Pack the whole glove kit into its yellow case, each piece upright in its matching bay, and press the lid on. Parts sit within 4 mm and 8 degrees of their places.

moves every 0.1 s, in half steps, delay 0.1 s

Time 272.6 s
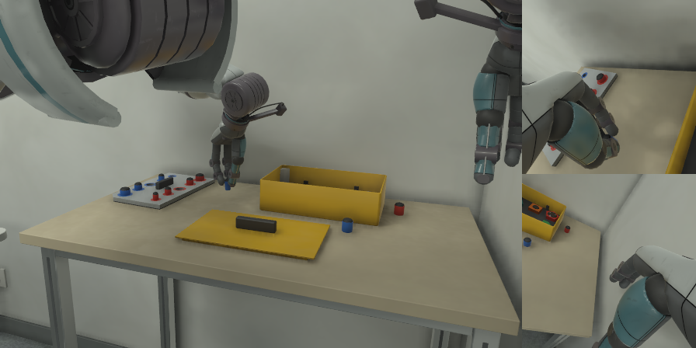C514 R580529386500600501559499581119t521486652i530630654m506630655e526390300 L483571514500600501554500416005t522456652i530432654m505431654e401472529

L428486583500496500500e404488499
L429484585e406490495
L427488585502496502500e408496493
L427488585502496500500e409494489
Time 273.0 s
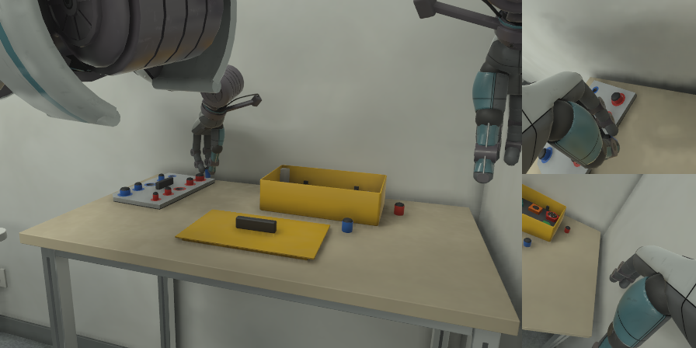C514 R580529386500600501559499581119t521486652i530630654m506630655e526390300 L468568532500600500556500417005t522456652i530432654m505431654e381469529

L427492585500496500500e415498486
Re498498504 L427492585e421500484
L427496585500496500500e427508485
Re506498496 L430498583502496500500t499494499i500503499m501503499e433506483
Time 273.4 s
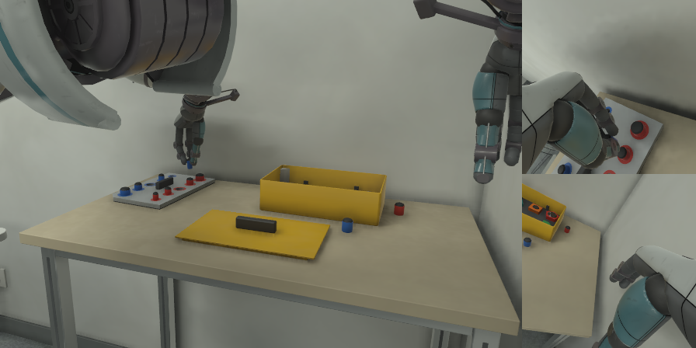C514 R580529386500600501558499581119t521486652i530630654m506630655e525390300 L451565552500600500558500419005t522456652i530432654m505431654e363469526

L436510575t499493498i500504499m501504499e449512486
L445518564502498500500e461514489
L460520549t500493498i499504499m500505498e469516492
Re500500500 L476526528e480530497
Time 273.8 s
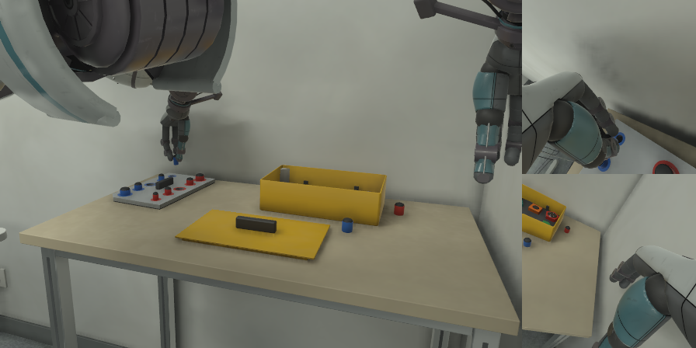C514 R580529386500600501559499581119t521486652i530630654m506630655e526390300 L438567567500600500560500420004t522456653i530433654m506430655e351471523

L489522511e490534497
hold
hold
L502498500
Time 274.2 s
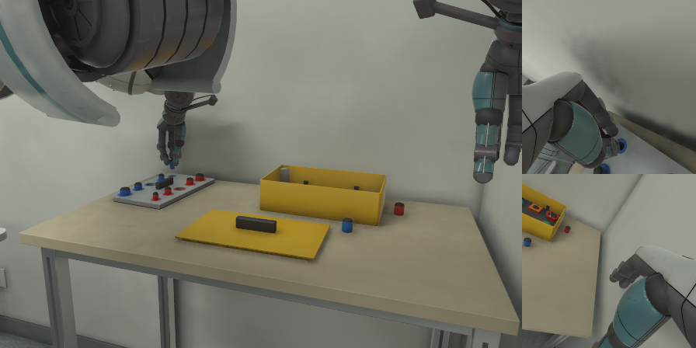C514 R580529386500600501558499581119t521486652i530630654m506630655e526390300 L436571570500600500560500420004t522456653i529433654m505431654e348476523

hold
L500506502500498502500
L500518504500498506500
L500526504499500508500
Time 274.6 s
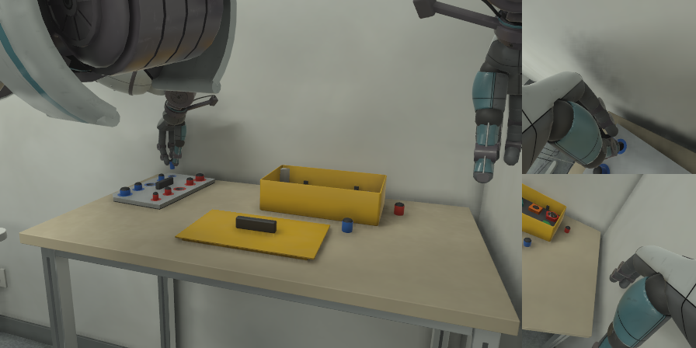C514 R579529386500600501559499581119t521486652i530630654m506630655e526390300 L436572570499600501561501420004t522456653i529433654m505431654e348476523

L500530502500500506500
L500528500
L500524500
L500518500
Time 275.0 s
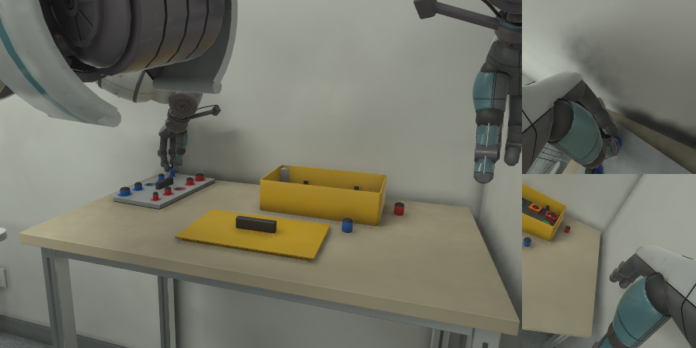C514 R580529386500600501559499581119t521486652i530630654m506630655e526390300 L436577571496600500561503420004t522456653i529433654m505431654e352478524

hold
hold
hold
hold
Lt500495498i500503499m501504498
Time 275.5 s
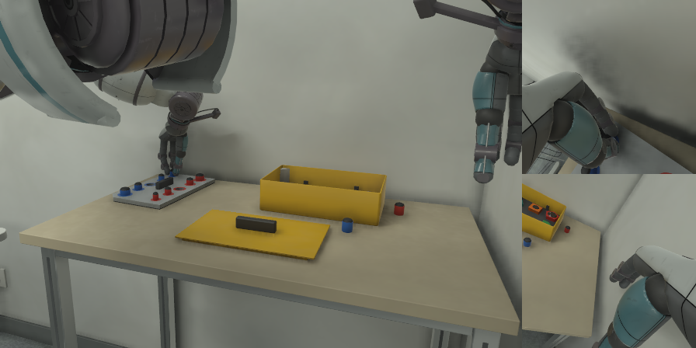C514 R580529386500600501559499581119t521486652i530630654m506630655e526390300 L436579570496600500561503420004t522456653i529433654m505431654e352479525

Lt500498500i500501500m500501500
Lt500501500i500499500m500499500
hold
Lt500501500i500499500m500499500
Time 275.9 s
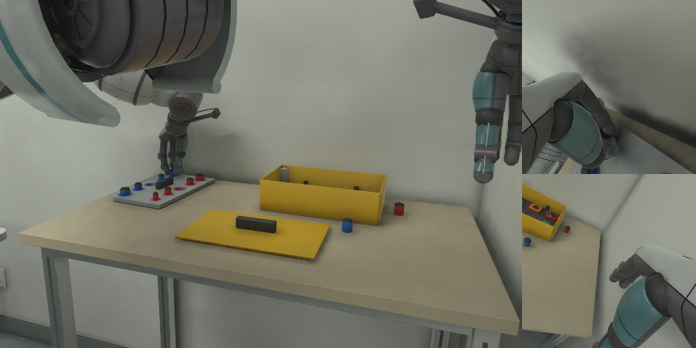C514 R580529386500600501559499581119t521486652i530630654m506630655e526390300 L436579571496600500561503420006t521457653i530432654m505430655e352479525

Li500498500m500499500
Lt500503500i500496500m500497500
Lt500507500i500490500m500490500
Lt500510500i500488500m500488499
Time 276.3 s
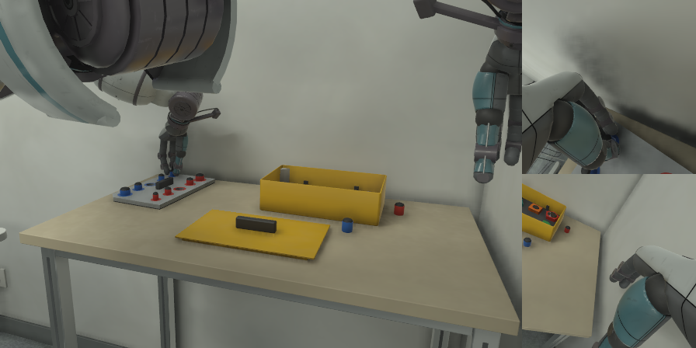C514 R580529386500600501559499581119t521486652i530630654m506630655e526390300 L436579570496600500561503420011t521460653i530429654m505427655e352479525

Lt500507500m500491500
Lt500503500
hold
hold
L500490500t500499500
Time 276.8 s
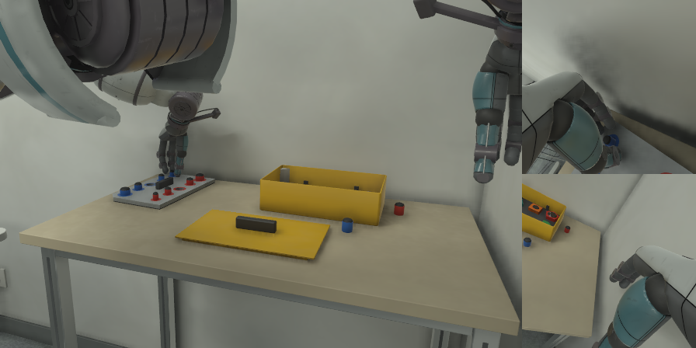C514 R580529386500600501559499581119t521486652i530630654m506630655e526390300 L436579570496600500561503420030t521467653i530418654m505417655e352479525

L500480498e496484498
L500468494500498500500
L501464486500492500500
L498468470500484500500
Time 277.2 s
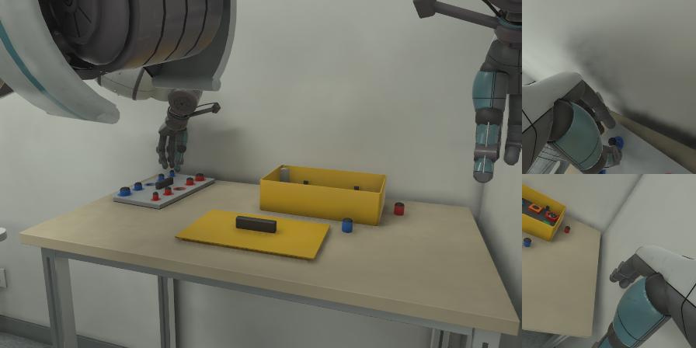C514 R580529386500600501559499581119t521486652i530630654m506630655e527390299 L436574570496600500561503421029t521467653i530418654m505417655e352477524

L499472454500478498500
L500482440500470498500
L499488432500466498500e516496505
L499494428500464498500
